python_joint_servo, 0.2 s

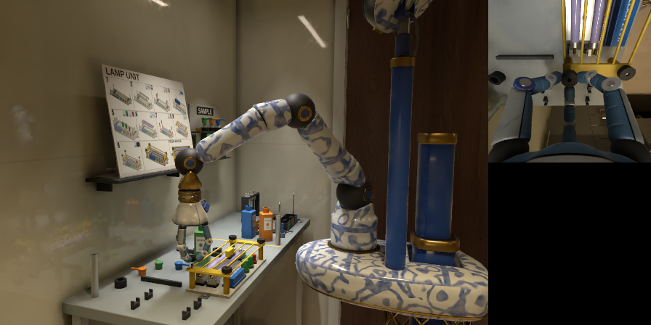R joints -55 38 -20 86 15 59 -118, 447 349 95, -1 0 -100, -86 50 1, 20, tips 0 -21 146, 18 10 146, -11 6 143. Torso joints 527. Base. Camera -34 1228 430, 35 -93 -8, -94 -35 0
arm.servo_j([-0.964, 0.656, -0.347, 1.499, 0.253, 1.034, -2.062])
arm.gripper.move(0.020)
arm.move_thumb(0.000, -0.021, 0.146)
arm.move_index(0.018, 0.010, 0.146)
arm.move_middle(-0.011, 0.006, 0.143)
torso.move(0.527)
base.move(0.000, 0.000, 0.000)

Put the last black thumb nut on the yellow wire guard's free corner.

arm.servo_j([-0.965, 0.656, -0.348, 1.500, 0.253, 1.033, -2.060])
arm.gripper.move(0.005)
arm.move_thumb(0.000, -0.009, 0.141)
arm.move_index(0.010, -0.001, 0.141)
arm.move_middle(-0.009, 0.005, 0.141)
